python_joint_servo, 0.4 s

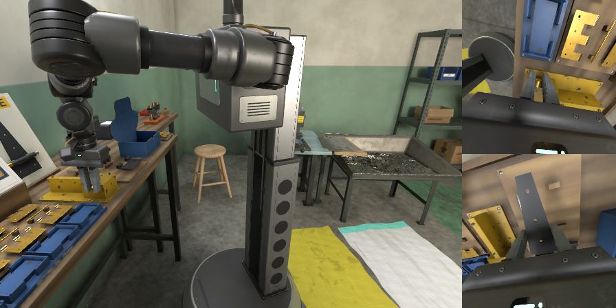R joints 107 16 -121 100 -61 11 17, 528 -148 86, 0 0 -100, -42 -91 -1, 49. L joints 97 8 -112 96 -69 5 61, 503 71 54, 0 0 -100, 90 -44 0, 15. Torso joints 748. Base. Camera 371 782 396, -35 -86 -37, -93 37 0
right.servo_j([1.861, 0.284, -2.114, 1.739, -1.070, 0.196, 0.293])
right.gripper.move(0.049)
left.servo_j([1.701, 0.145, -1.948, 1.682, -1.199, 0.085, 1.068])
left.gripper.move(0.015)
torso.move(0.748)
base.move(0.000, 0.000, 0.000)

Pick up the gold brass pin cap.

right.servo_j([1.845, 0.074, -2.074, 1.537, -1.093, 0.283, 0.328])
right.gripper.move(0.039)
left.servo_j([1.837, 0.223, -2.009, 1.640, -1.177, 0.228, 0.961])
left.gripper.move(0.000)
torso.move(0.746)
